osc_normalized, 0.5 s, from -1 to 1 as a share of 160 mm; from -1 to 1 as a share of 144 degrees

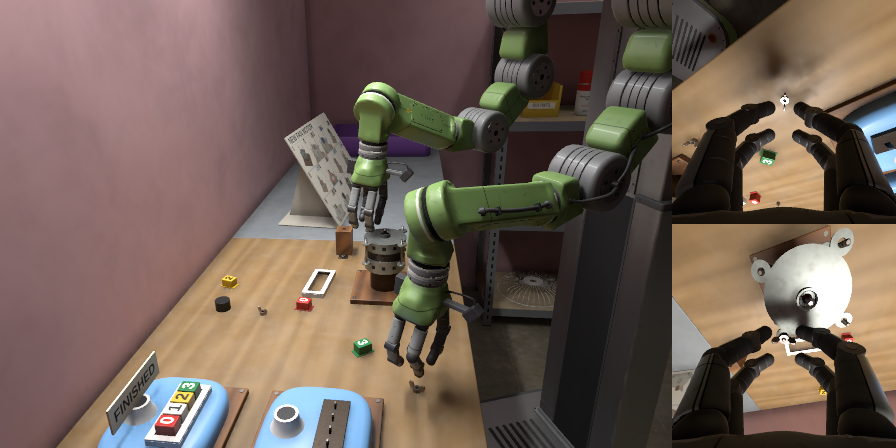R 474 -98 150, 8 -7 -99, 60 80 -1, 25, tips 19 -20 146, 18 21 146, -18 21 147, -18 -20 147. L 508 281 63, 6 -8 -99, 80 60 0, 20, tips 18 18 147, 18 -18 147, -18 -18 146, -18 18 146. Base. Camera 768 906 563, -20 -91 -37, -97 23 -4

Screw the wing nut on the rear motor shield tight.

[-0.001, 0.033, 0.000, 0.000, 0.000, 0.440, 0.59, 0.000, 0.000, 0.000, 0.000, 0.000, 0.000, 0.000, 0.000, 0.000, 0.000, 0.000, 0.000, 0.000, 0.000, 0.000, 0.000, 0.000, 0.000, 0.68, 0.000, 0.000, 0.000, 0.000, 0.000, 0.000, 0.000, 0.000, 0.000, 0.000, 0.000, 0.000, 0.000, 0.000, 0.000]
